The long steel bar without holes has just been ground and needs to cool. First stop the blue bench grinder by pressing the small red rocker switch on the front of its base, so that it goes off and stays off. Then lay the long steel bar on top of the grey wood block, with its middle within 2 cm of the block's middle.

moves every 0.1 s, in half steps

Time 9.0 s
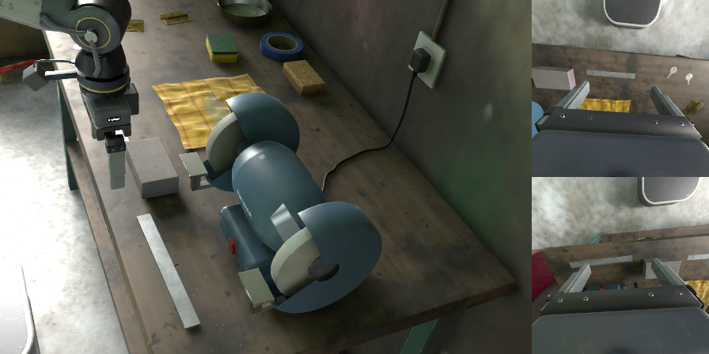C541 R461653426500600500459500591110e384577427 L433653517500600500459500591110e359581538

R498498501 L498498501
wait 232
R508508500501500498460
R521520498501500496460
R535532496502500492460
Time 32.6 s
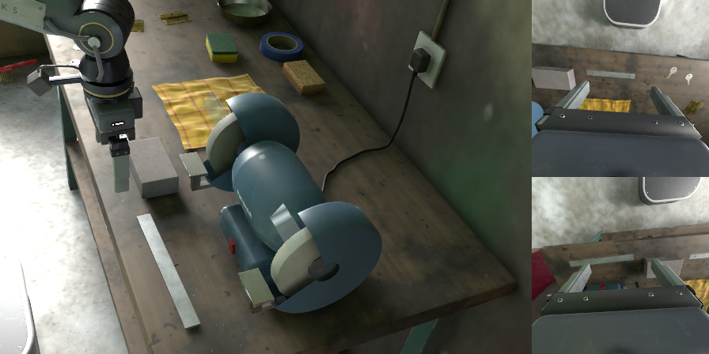C541 R464655425501600501459500591102e387578428 L433653516500600500459500591110e359581538

R543538496506500485460
R547540495508500481460
R550540494508500479460
R551540496510500480460
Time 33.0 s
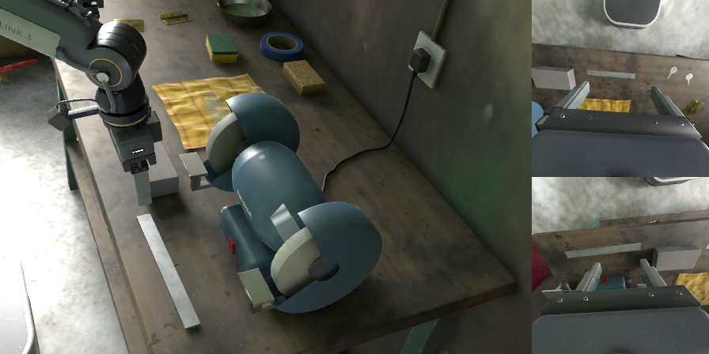C541 R474664424513599506459500591068e393580429 L433653516500600500459500591110e359581538

R551540496510500480460
R551540496509500478460
R549540496509500478461
R551540496509500478500
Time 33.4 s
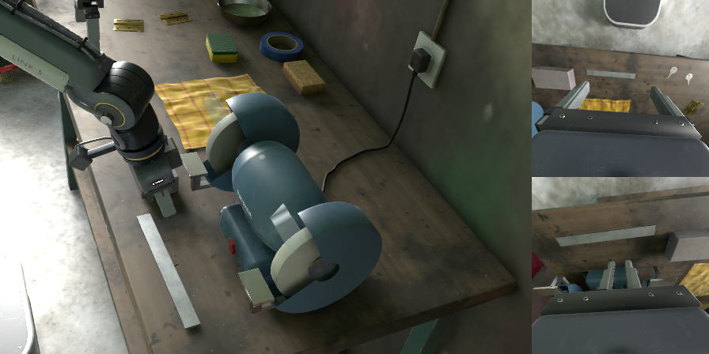C541 R486673423527595513459500591010e399583428 L433653516500600500459500591110e359581538

R551540496508500479500
R549538498510500480500
R551538496510500480500
R549536496507500483500
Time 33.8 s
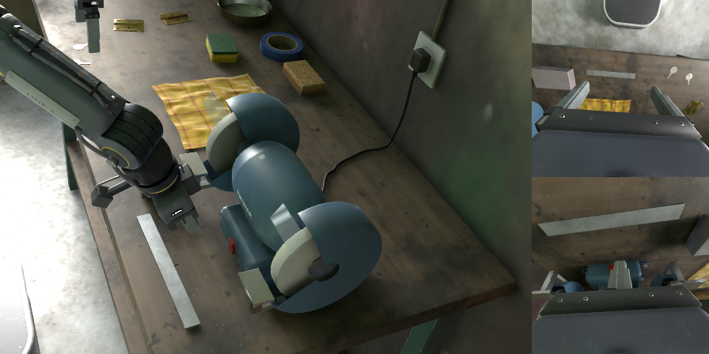C541 R497682422541589519459499591000e407589425 L433653516500600500459500591110e359581538

R549538496503500489500
R542534498502500494500
R535528500
R524512503
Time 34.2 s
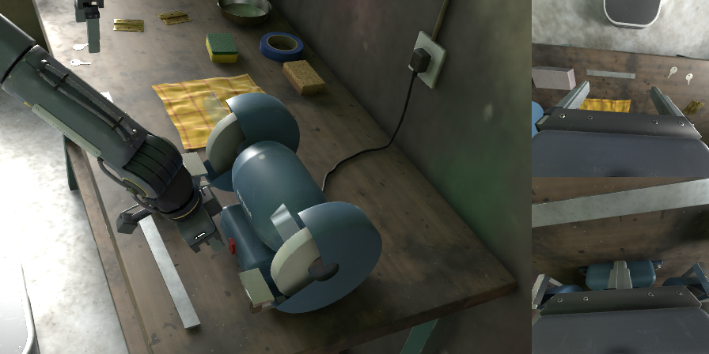C541 R507690421545587521459500591000e416597423 L433653516500600500459500591110e359581538

R515500506
R510494507
R510494507
hold
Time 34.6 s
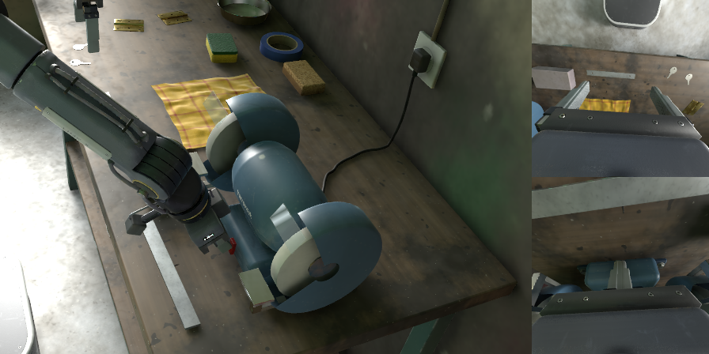C541 R509690422545587521459500591000e418598424 L433653516500600500459500591110e359581538

hold
hold
L498500501
hold
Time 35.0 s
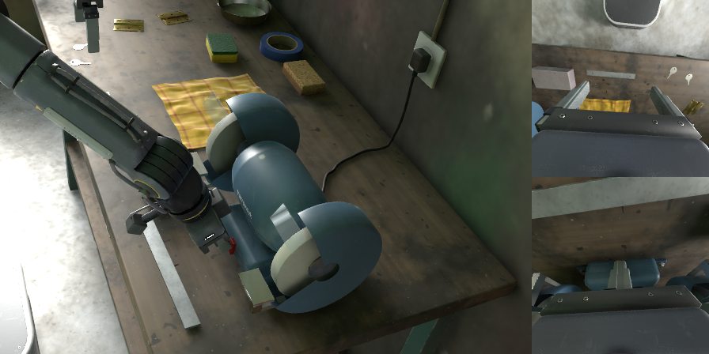C541 R509690422544587521459499591000e418599424 L433653516500600500459500591110e359581538

hold
hold
hold
hold
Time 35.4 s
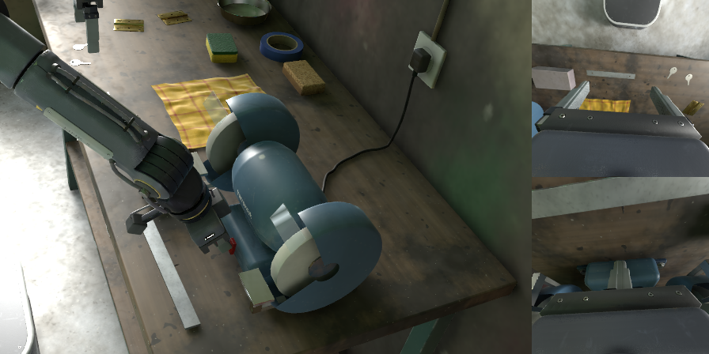C541 R509690422544588520459499591000e418599424 L433653516500600500459500591110e359581538

hold
hold
hold
hold
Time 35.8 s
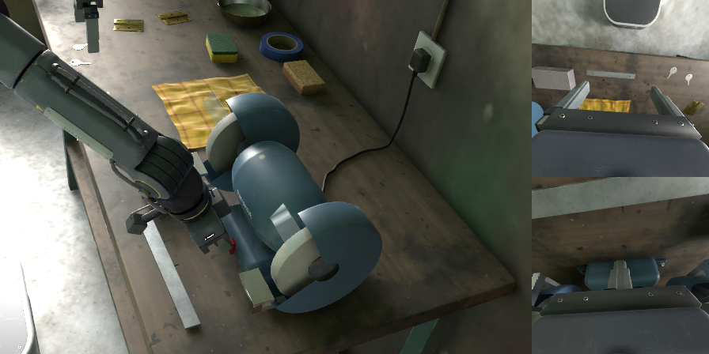C541 R509690422544588520459499591000e418599424 L433653516500600500459500591110e359581538

R508496507
hold
hold
hold
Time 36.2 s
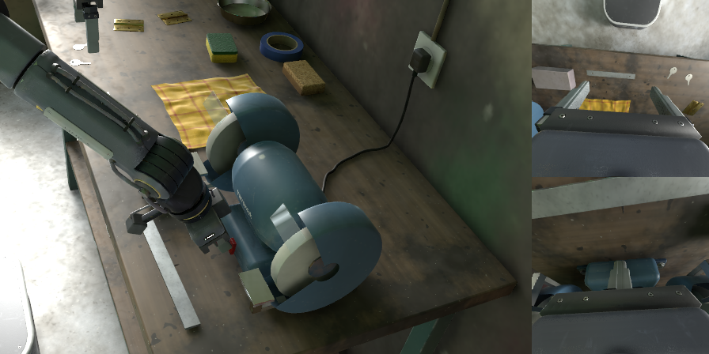C541 R509690422544588520459499591000e418599424 L433653516500600500459500591110e359581538

hold
hold
hold
hold
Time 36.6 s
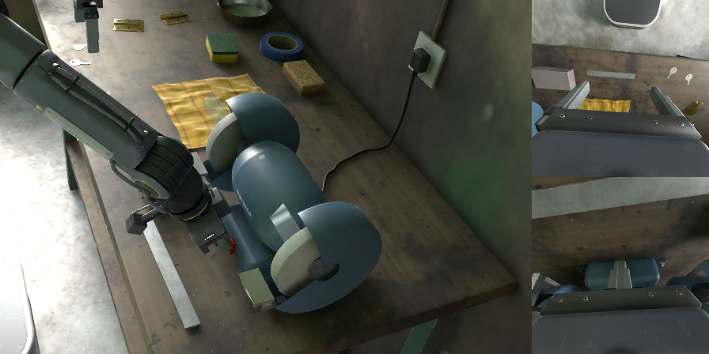C541 R509690422544587520459499591000e418599424 L433653516500600500459500591110e359581538

hold
hold
hold
hold
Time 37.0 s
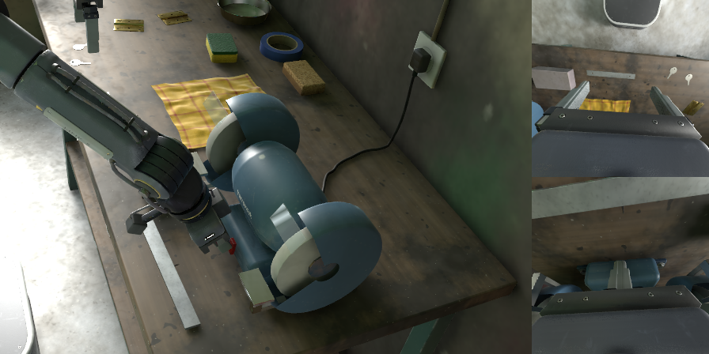C541 R509690422544587520459499591000e418599424 L433653516500600500459500591110e359581538

R496494501501502496540
R482492497501504496540
R473492492501516502540
R474492490503528509540
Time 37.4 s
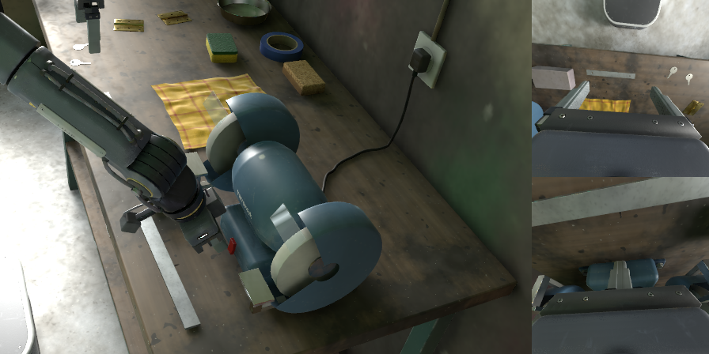C541 R508690421545587520461499592000e415596425 L434653517500600500459500591110e359581538

R479494494505532512540 L496498501
R481496492505534512540
R483496493505534512536
R483496495504534514500
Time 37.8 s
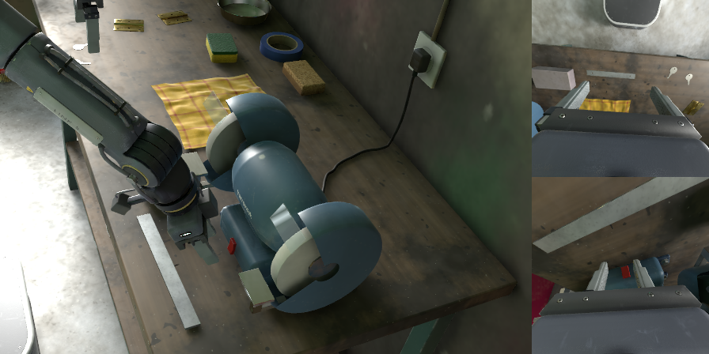C541 R503689419541591511488493599052e415594430 L433653516500600500459500591110e359581538

R483498495502534513500
R481498494503534511500
R481498494505534512500
R481496494505534512500
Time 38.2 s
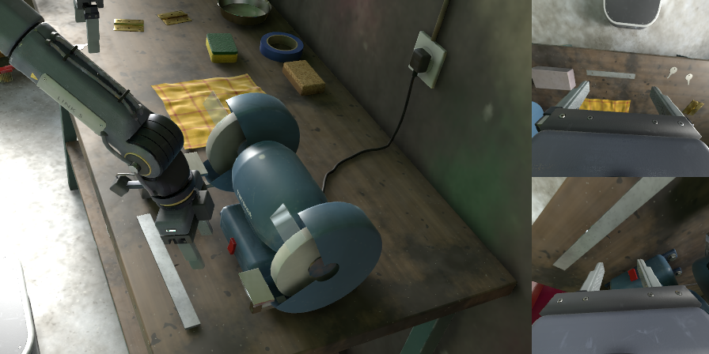C541 R500689418534594505515490598060e415593435 L433653517500600500459500591110e359581538

R483498495504534514500
R482498497504534514500
R482498497503534511500
R480498496503534511500
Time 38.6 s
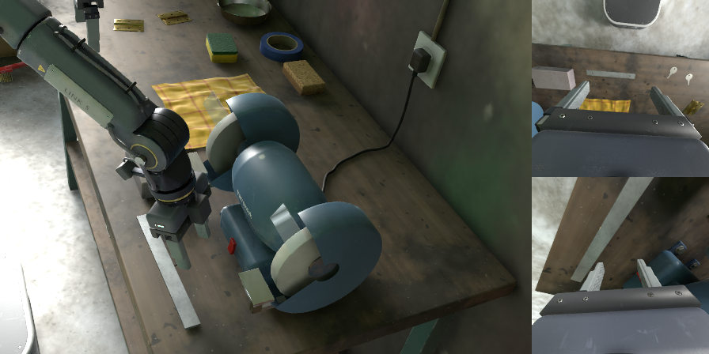C541 R496689417526597500540489591060e417593440 L433653516500600500459500591110e359581538

R480500496505534512500e512510524
R481498494505534512500
R480498496504534514500
R482500497504532514500
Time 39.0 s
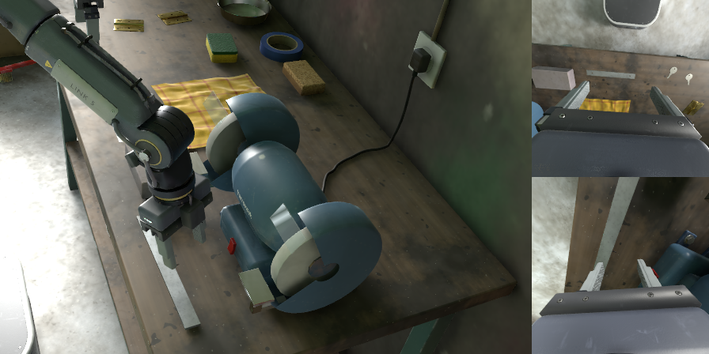C541 R493689416516599498563491577060e419595444 L433653516500600500459500591110e359581538

R480500496505534512500
R480500496505534512500
R480498498505534512500
R480498496503534511500
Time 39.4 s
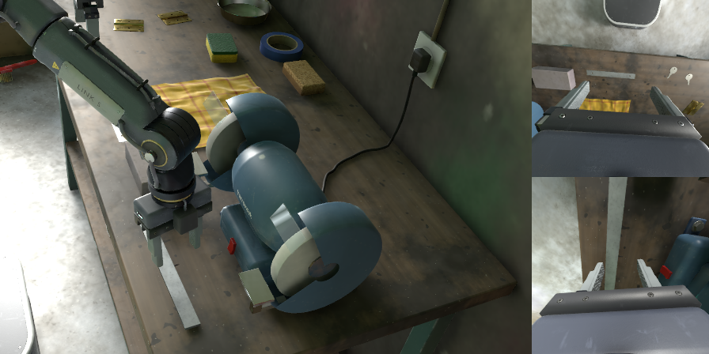C541 R490689415508600499579495562060e421597446 L433653516500600500459500591110e359581538

R478500496503530511500
R478500498503522509500
R486498498503512505500
hold
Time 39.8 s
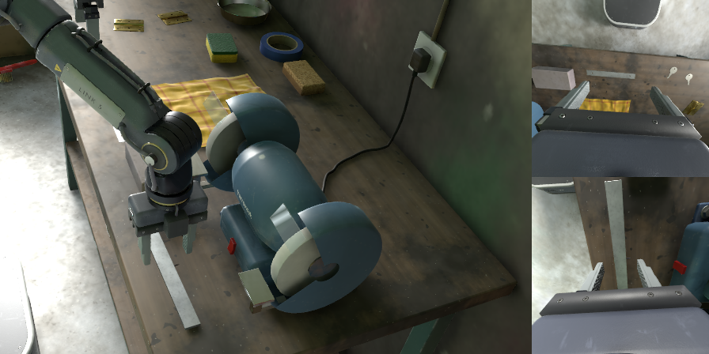C541 R486690414500600500590500544060e422598446 L433653516500600500459500591110e359581538

hold
R498498501
hold
hold
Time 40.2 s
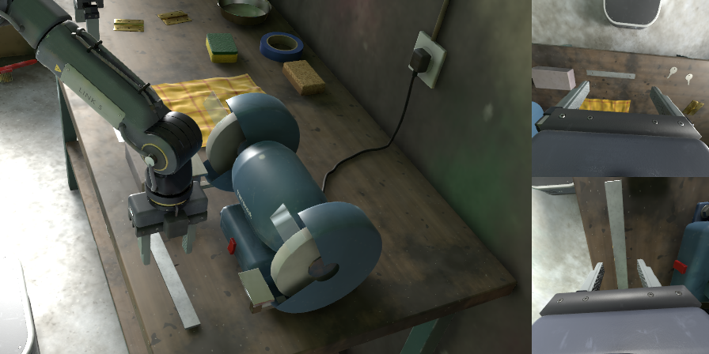C541 R486690414500600500590500544060e422598446 L433653516500600500459500591110e359581538

R496496501
hold
R496496501
hold
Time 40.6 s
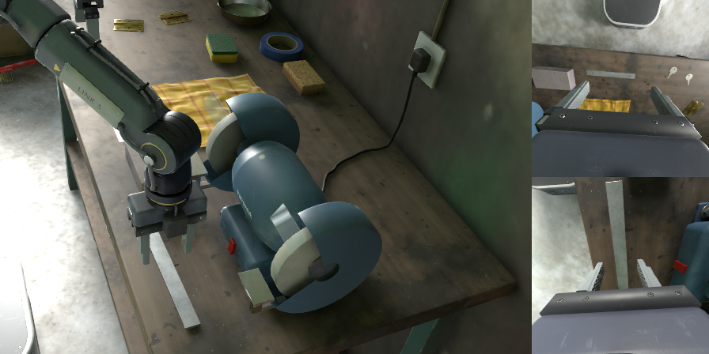C541 R485689414500600500590500544060e422598446 L433653516500600500459500591110e359581538

hold
hold
hold
hold
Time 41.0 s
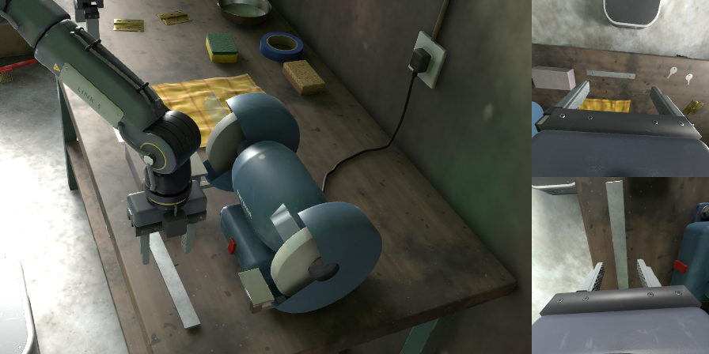C541 R485689414500600500590500544060e422598446 L433653516500600500459500591110e359581538

hold
hold
hold
hold
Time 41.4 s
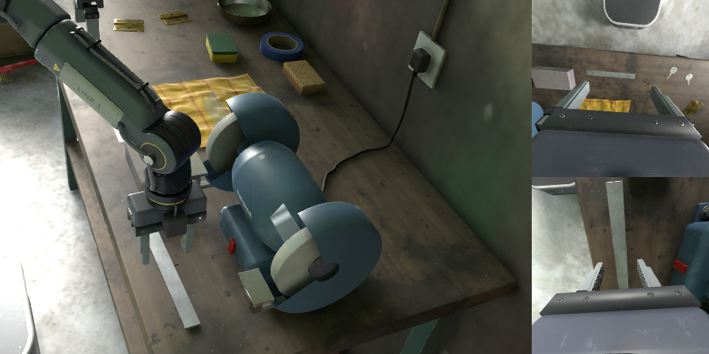C541 R485689414500600500590500544060e422598446 L433653516500600500459500591110e359581538

hold
hold
hold
hold
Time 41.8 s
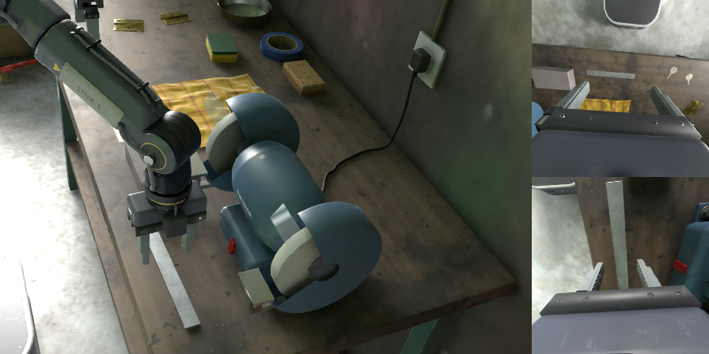C541 R485689414500600500590500544060e422598446 L433653516500600500459500591110e359581538

hold
hold
hold
hold
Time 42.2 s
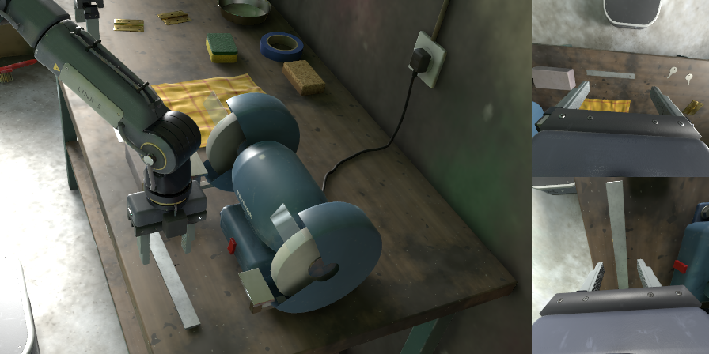C541 R485689414500600500590500544060e422598446 L433653516500600500459500591110e359581538

hold
hold
hold
hold
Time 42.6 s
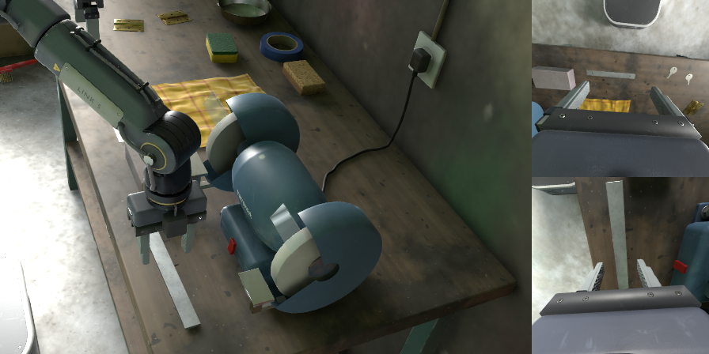C541 R485689414500600500590500544060e422598446 L433653516500600500459500591110e359581538

hold
hold
hold
hold
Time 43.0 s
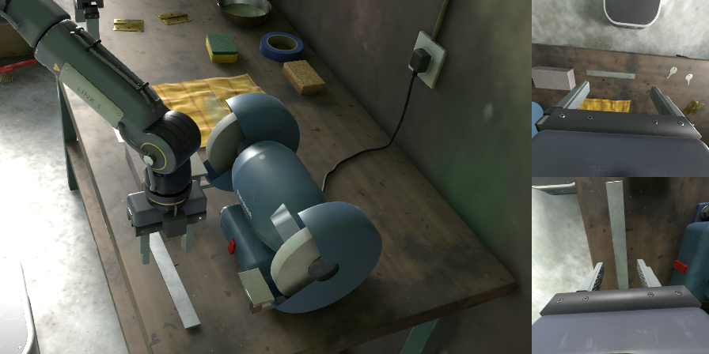C541 R485689414500600500590500544060e422598446 L433653516500600500459500591110e359581538

hold
hold
hold
hold
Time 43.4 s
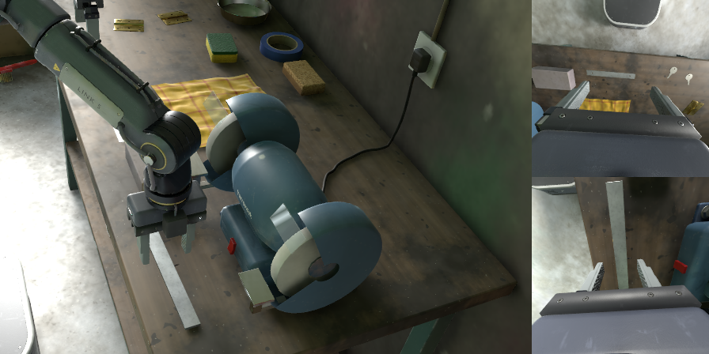C541 R485689414500600500590500544060e422598446 L433653516500600500459500591110e359581538

hold
hold
hold
hold
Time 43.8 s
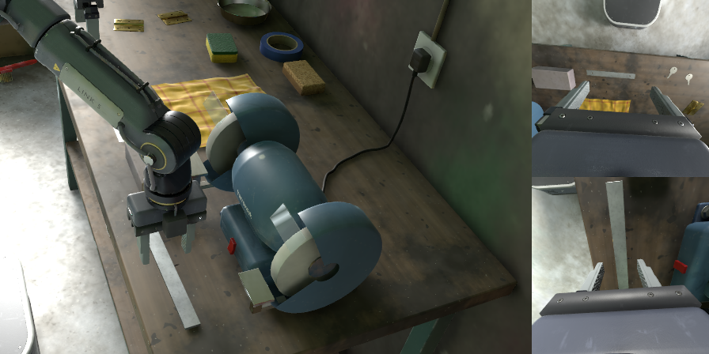C541 R485689414500600500590500544060e422598446 L433653516500600500459500591110e359581538

hold
hold
hold
hold
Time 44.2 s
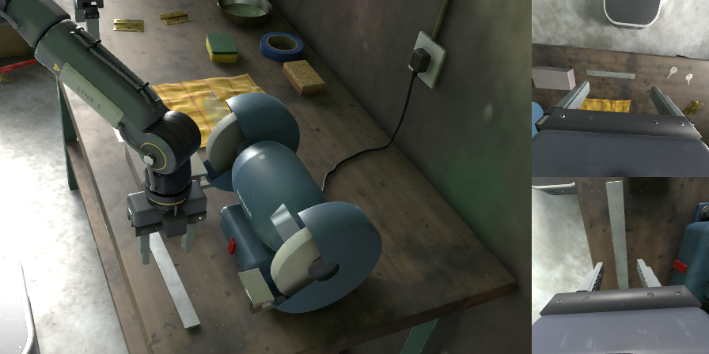C541 R485689414500600500590500544060e422598446 L433653516500600500459500591110e359581538

hold
hold
hold
hold
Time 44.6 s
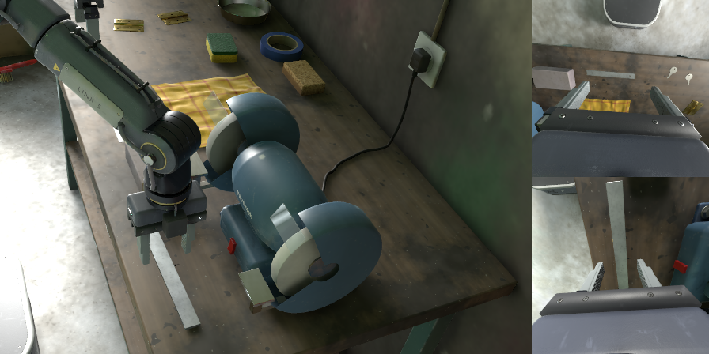C541 R485689414500600500590500544060e422598446 L433653516500600500459500591110e359581538

hold
hold
hold
hold
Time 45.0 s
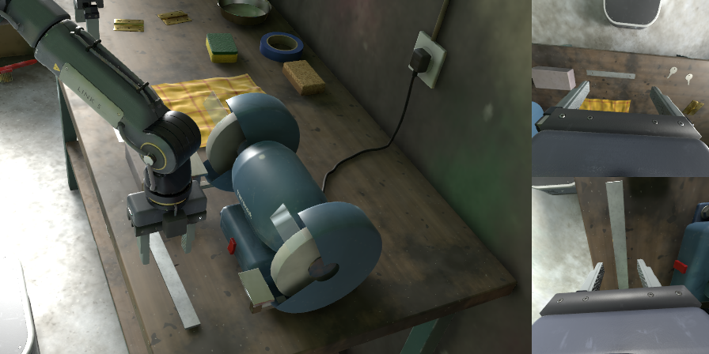C541 R485689414500600500590500544060e422598446 L433653516500600500459500591110e359581538

hold
hold
hold
hold
